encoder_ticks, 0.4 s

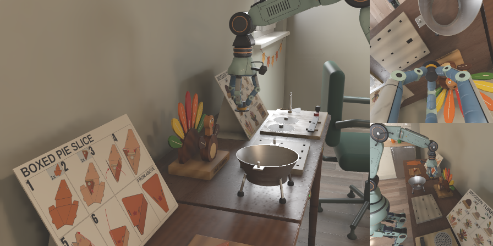R joints 1 9 92 1 68 -31, 462 -2 239, 0 1 -100, 87 50 1, 20, tips 0 -18 146, 16 9 146, -16 10 146. Torso joints 156. Base. Camera 101 1275 560, 39 -88 -28, -92 -40 -3
2056,2146,3089,2059,2826,1697,20,0,-18,146,16,9,146,-16,10,146,156,0,0,2048

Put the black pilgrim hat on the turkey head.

2024,2281,2811,2052,2968,1740,6,0,2,135,-9,-6,129,10,-6,129,156,0,0,2048
